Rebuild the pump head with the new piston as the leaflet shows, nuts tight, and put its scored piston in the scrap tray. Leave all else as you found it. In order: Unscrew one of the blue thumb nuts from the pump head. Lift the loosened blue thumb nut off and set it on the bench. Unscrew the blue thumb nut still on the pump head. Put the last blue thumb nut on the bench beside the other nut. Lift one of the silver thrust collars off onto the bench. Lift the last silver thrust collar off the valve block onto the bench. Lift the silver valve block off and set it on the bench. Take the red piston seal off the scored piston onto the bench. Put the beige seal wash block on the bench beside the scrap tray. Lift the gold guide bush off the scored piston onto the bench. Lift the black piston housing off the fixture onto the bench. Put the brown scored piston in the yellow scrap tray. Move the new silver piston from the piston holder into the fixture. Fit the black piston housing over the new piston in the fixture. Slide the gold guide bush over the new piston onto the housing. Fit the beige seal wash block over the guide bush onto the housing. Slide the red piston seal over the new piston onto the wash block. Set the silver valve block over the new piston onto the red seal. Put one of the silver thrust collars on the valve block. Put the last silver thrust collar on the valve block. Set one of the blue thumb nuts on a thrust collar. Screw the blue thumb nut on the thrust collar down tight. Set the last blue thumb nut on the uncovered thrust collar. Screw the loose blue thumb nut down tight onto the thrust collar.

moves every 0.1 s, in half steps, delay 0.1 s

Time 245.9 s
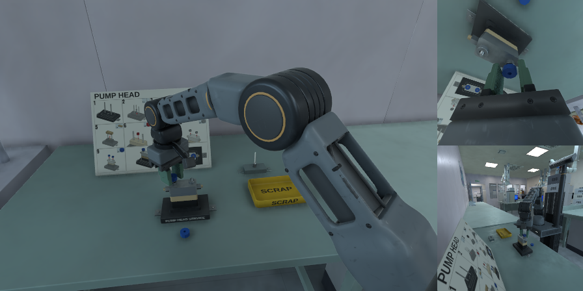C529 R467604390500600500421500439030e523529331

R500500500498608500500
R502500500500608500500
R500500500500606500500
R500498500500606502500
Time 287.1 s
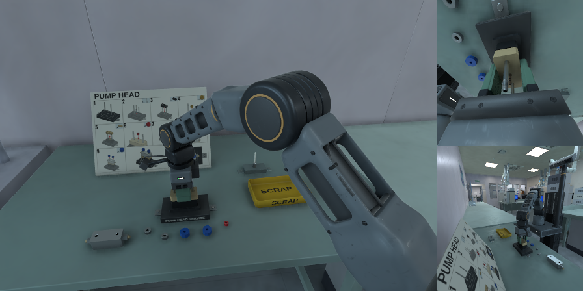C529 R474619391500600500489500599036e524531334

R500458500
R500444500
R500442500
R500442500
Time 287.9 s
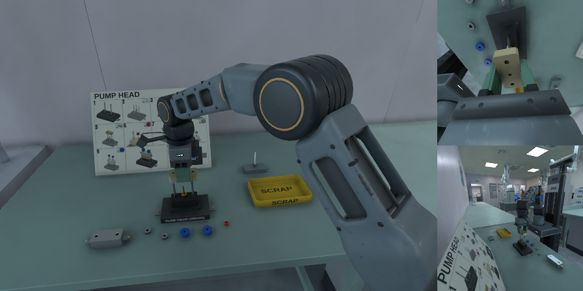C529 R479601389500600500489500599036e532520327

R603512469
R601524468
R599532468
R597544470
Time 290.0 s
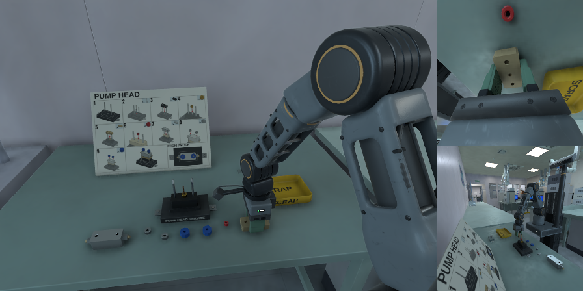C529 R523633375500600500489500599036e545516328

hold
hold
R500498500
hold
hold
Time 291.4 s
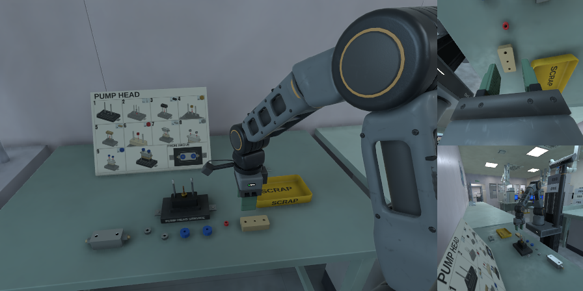C529 R513611379500600500489500599042e546511318

R408462529
R405472530
R405480530
R403488530
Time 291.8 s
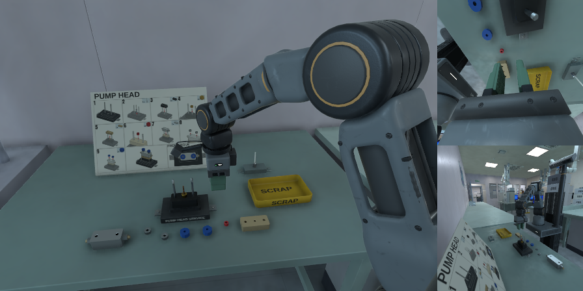C529 R493603385501600500489500599025e537517324

R406498528
R416510526
R450530516
R483550506
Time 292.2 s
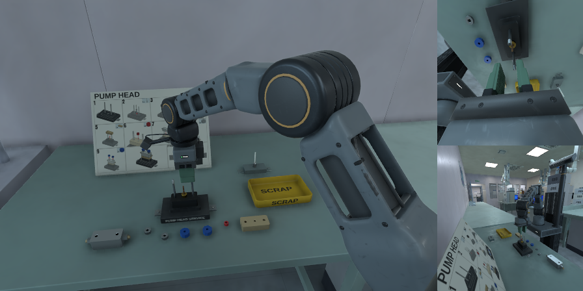C529 R474604391501600500489500599025e526526331

R500558502
R502558500
R502548500
R502538500
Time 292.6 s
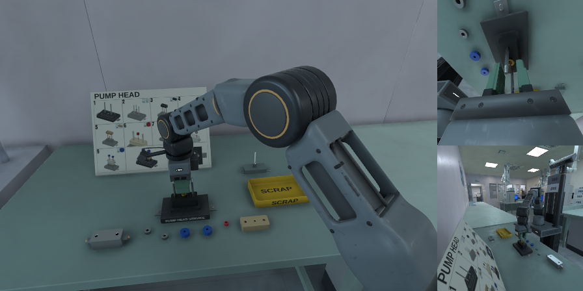C529 R473616391500600500489500599025e524530333

R500520500
R500506500
hold
R500500500500500500475
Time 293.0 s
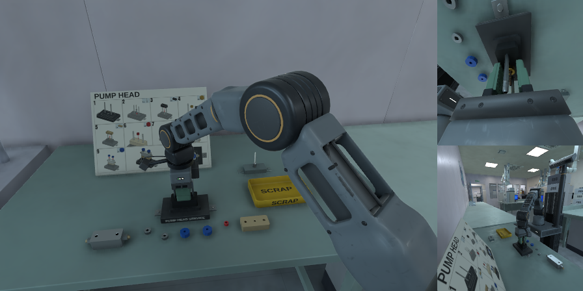C529 R473619391500600500489500599025e524531334

hold
hold
hold
hold
hold
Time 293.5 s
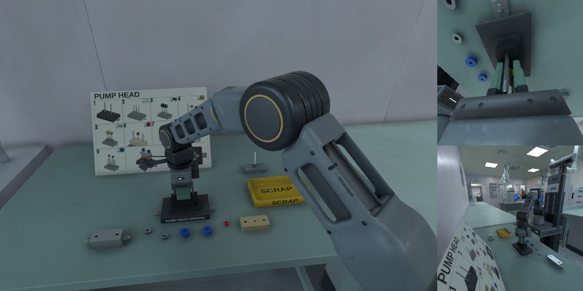C529 R473619391500600500489500599015e524531334

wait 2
R502478500
R502458500
R500446500
R500444500
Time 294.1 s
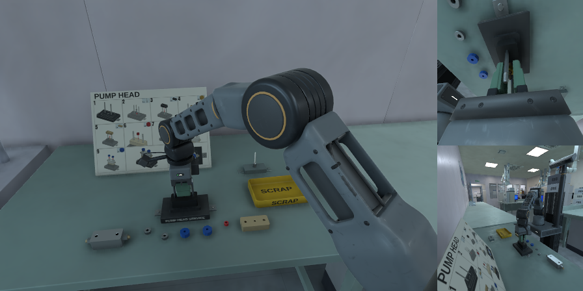C529 R474614391500600500489500599015e525528332

R500442500
R499446506
R495472538
R493504570
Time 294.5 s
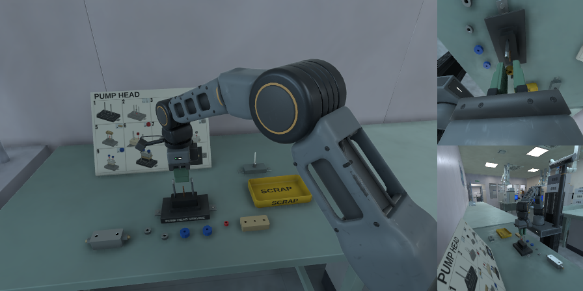C529 R473602392500600501489499599015e526528332

R492542580
R491570569
R494590552
R496598536
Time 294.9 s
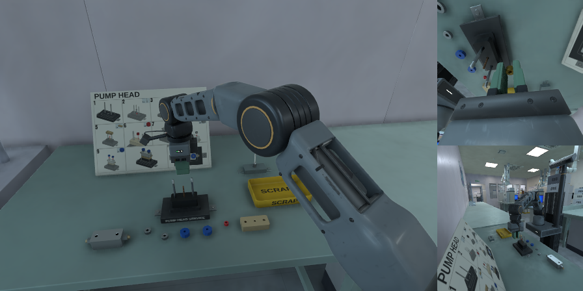C529 R472612408500600500489500599015e521543344

R498592520
R499582510
R500556504
R500532500
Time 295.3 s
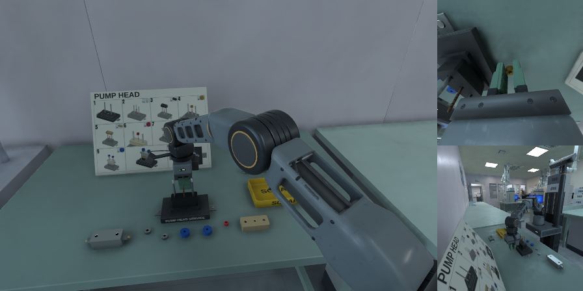C529 R471631412500600500489500599015e519553348

R500512498
hold
hold
R500502500
R500504500
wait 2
R500504500500500500510
R500504500500500500508
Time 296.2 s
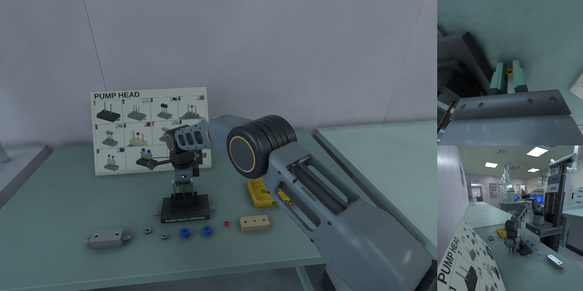C529 R471633411500600500489500599015e519553348

hold
hold
hold
hold
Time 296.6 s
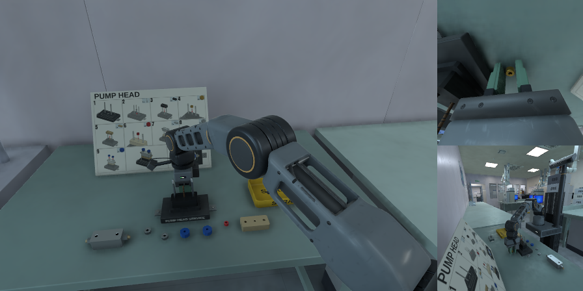C529 R471634411500600500489500599023e519554348

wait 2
R500474500
R500446500500500502523
R498434498498500516500
R497436496496500532500
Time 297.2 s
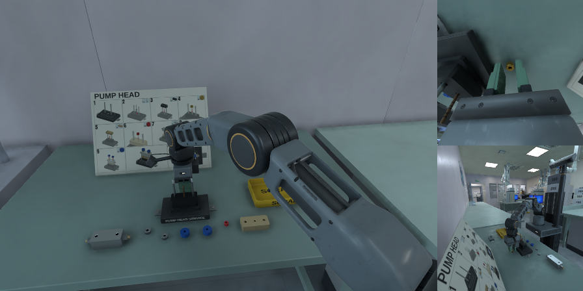C529 R471627411498600500489500599023e521548346

R499434490495500538500
R502430484495500538500
R505430474495500538500
R510436467495500538500
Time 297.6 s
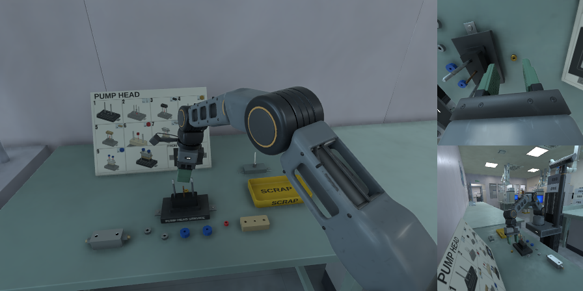C529 R471612409471596497489500599046e530534342

R515444458495500538500
R518454450495500538500
R521466446495500540500
R521478448495500540500
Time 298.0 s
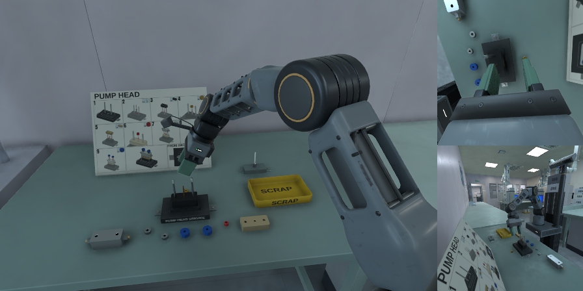C529 R474601399445583494489500599046e540521333

R515492462495500538500
R509500477496500536500
R503502488497500522500
hold
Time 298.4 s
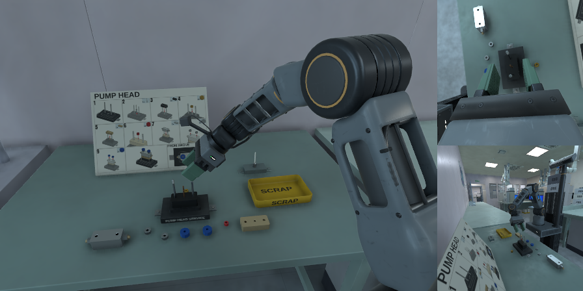C529 R477599392425565492490500600046e544519331

R498500500500498502500
hold
R500500500500500500500
hold
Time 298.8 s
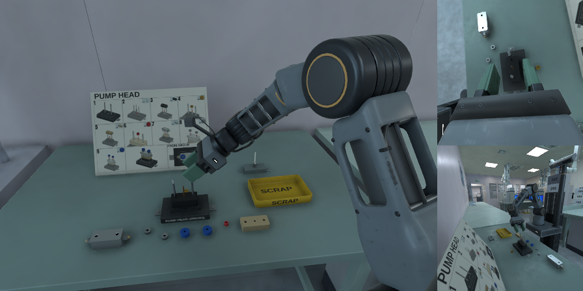C529 R477599392424564492489500599046e544519331

hold
hold
R500522498
R499542496
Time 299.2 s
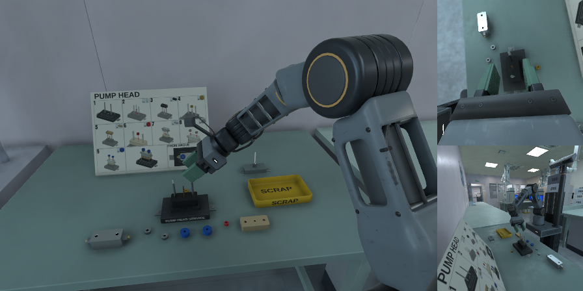C529 R477599391424564492490500599046e544519332

R498558498
R500562500
R502564500
R500562500
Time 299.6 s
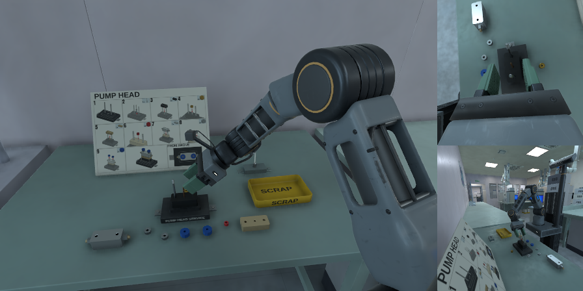C529 R477612391424564492489500599046e541524337

R500552500
R500538500
R502520500
hold
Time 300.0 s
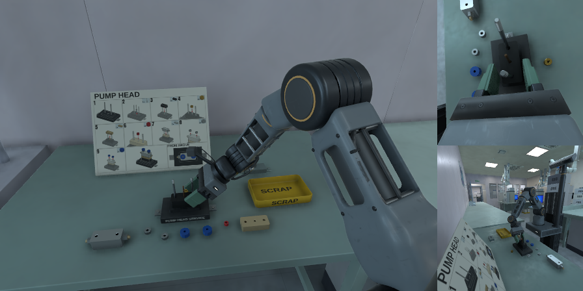C529 R477622391424564492489500599046e539528341

R500500500
R500500500500500500460
R500500500500500500460
R500500500500500500460
hold
R500498500500500500460
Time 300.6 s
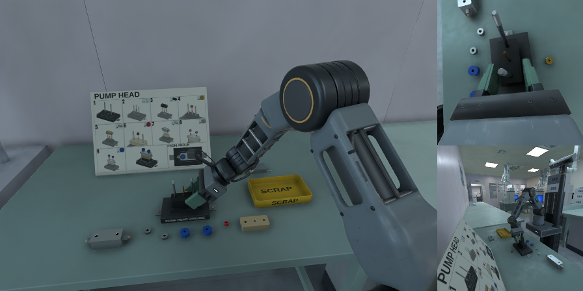C529 R477622391424564492490500599036e539528341

R500498498500500500464
hold
hold
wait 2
R500480500
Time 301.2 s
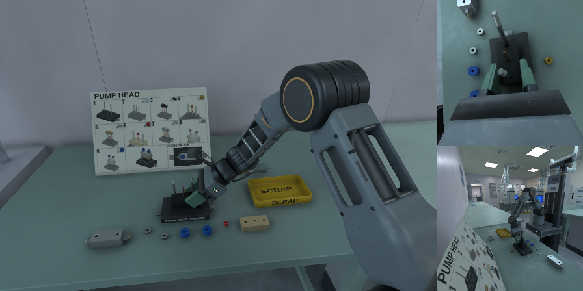C529 R477622391424564492490500599036e539528341

R500458500
R500444498
R500444498
R500442498
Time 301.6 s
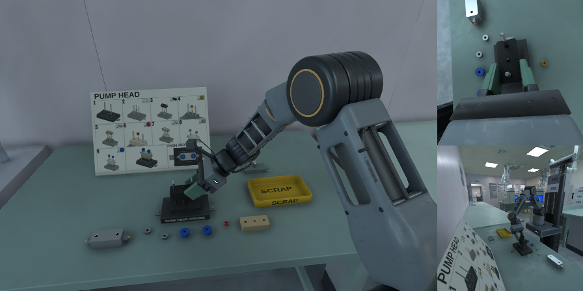C529 R477612391424564492490500599036e541523337

R500440498
R500440498
R504444502
R519464529
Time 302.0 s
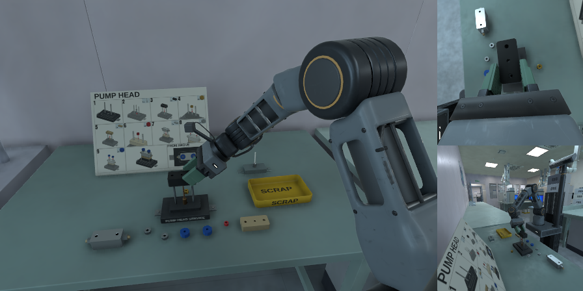C529 R477600391424564492489500599036e544519331

R537488559
R547514576
R549532577500500500500
R546552568
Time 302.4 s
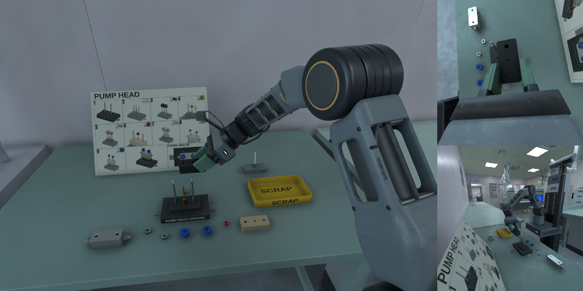C529 R486601405424564492489500599036e546525340

R539568559
R529580546
R520586533
R514584520
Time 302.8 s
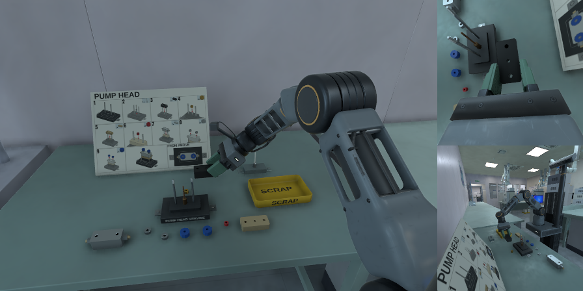C529 R493618416424564492489500599036e548537352

R507574511
R501550504
R500528500
R500512498
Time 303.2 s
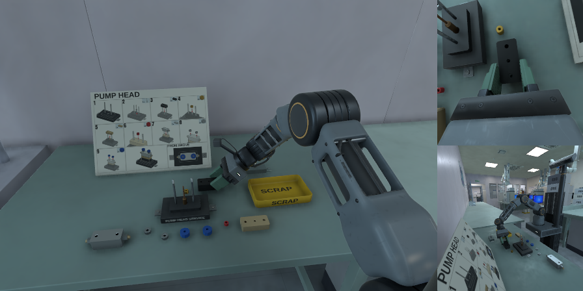C529 R494630417424564492489500599036e547544356

hold
hold
R500502500500500500510
R500502500500500500506
hold
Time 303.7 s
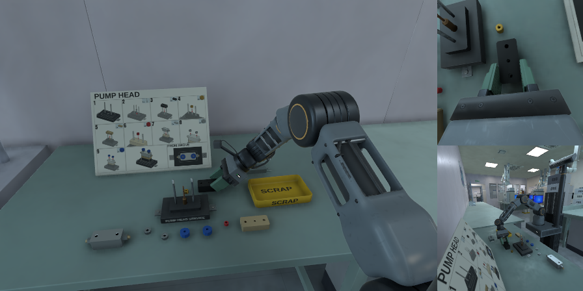C529 R494630417424564492489500599042e547545356

hold
hold
hold
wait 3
R500474500
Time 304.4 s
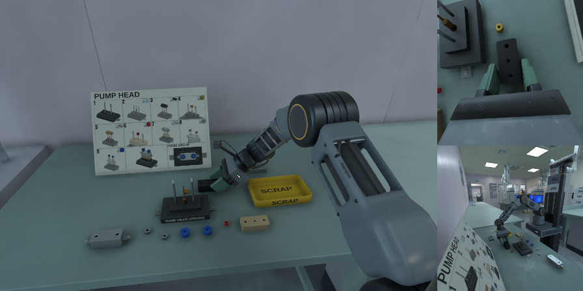C529 R494630417424564492489500599042e547545356

R500448500500500496500
R500436496502500484500
R497438492502500470500
R488436482503500462500
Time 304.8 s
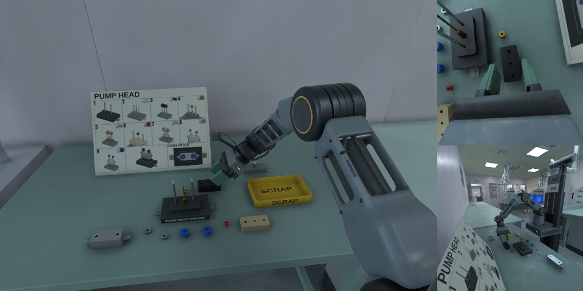C529 R494620417429570493490500599042e546536351

R481440473505500460497
R472446464505500462500
R465454457503500462500
R462464451503500462500
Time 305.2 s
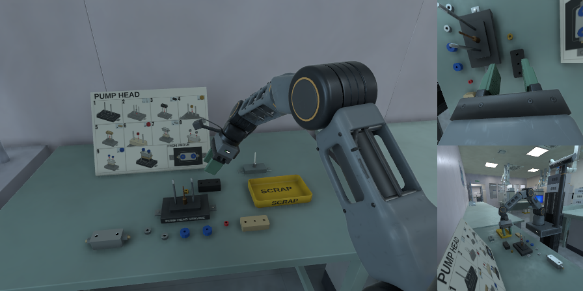C529 R489607410452588495490500599039e541527340

R458474448503500462497
R456482446503500462500
R456488446505500460497
R458498446505500460500
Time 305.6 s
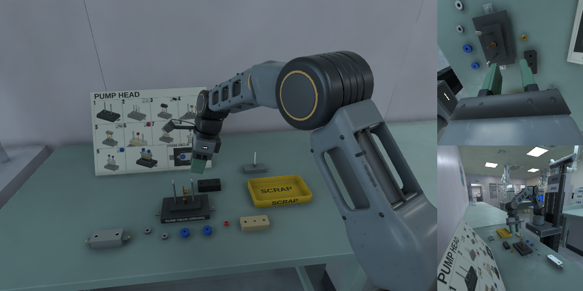C529 R480602399479598498489500599033e533524332

R464510453502500464497
R477536473501500478500
R493554491501500494497
R502556500500500500500
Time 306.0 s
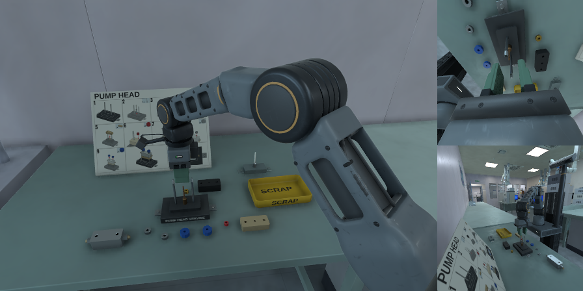C529 R473607391501600500489500599027e526527331

R502544500500500500497
R500524500
R500508500500500502497
hold
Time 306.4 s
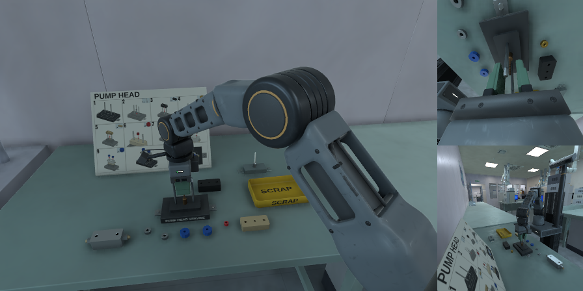C529 R473614391500600500489500599021e525529333

R500500500500500500497
hold
R500498500500500500497
hold
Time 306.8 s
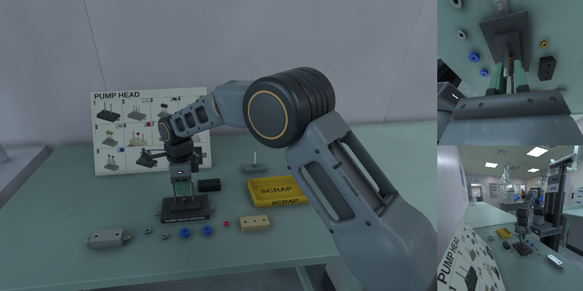C529 R473615391500600500489500599015e525529333

R500500500500500500497
hold
R500500500500500500497
hold
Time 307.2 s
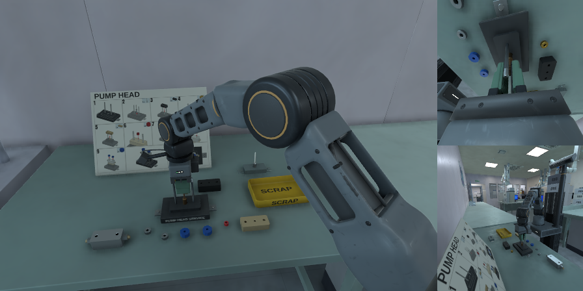C529 R473615391500600500489500599009e525529333

R502500500500500500497
hold
R500500500
hold
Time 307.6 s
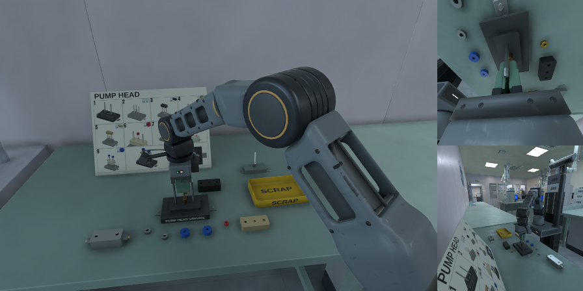C529 R473614391500600500489500599003e525529333

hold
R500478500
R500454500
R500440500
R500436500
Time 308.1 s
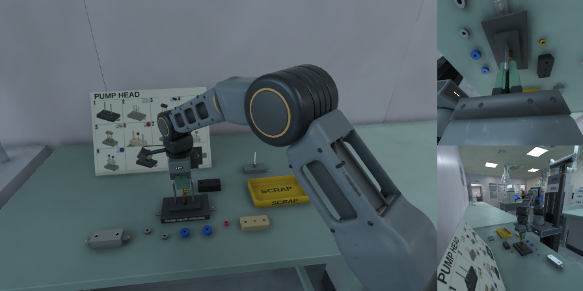C529 R473608391500600500489500599003e526527331

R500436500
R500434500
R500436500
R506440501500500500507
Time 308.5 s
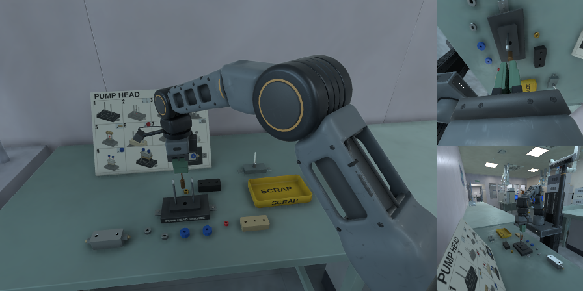C529 R473594391500600500489500599004e528524329

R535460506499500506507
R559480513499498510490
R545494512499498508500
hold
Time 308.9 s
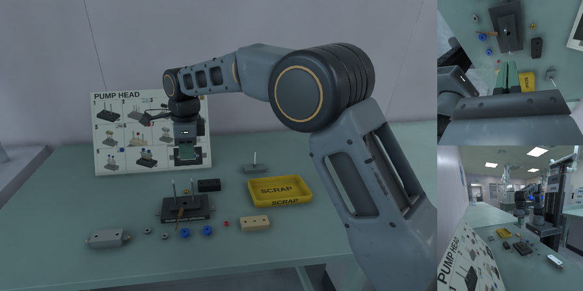C529 R482587393495600500488500599001e535519327

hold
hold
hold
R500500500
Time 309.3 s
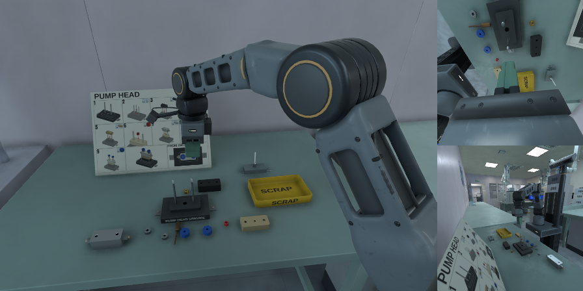C529 R482587393495600500488500599000e535519327

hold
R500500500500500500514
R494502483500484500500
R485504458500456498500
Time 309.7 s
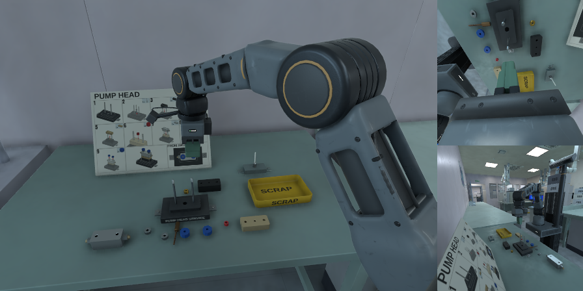C529 R482587393495600500487500599000e535519326

R478510433500440498500
R470522416500436498500
R469540411502436498500
R471554414502436498500
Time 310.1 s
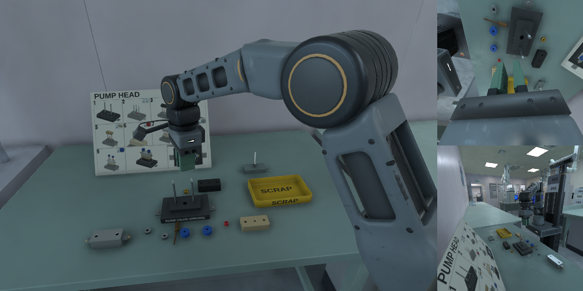C529 R476590377497600498446500584014e534515318

R475568424502436498500
R478582437500436498500
R484592454500436498500
R488598468502436498500
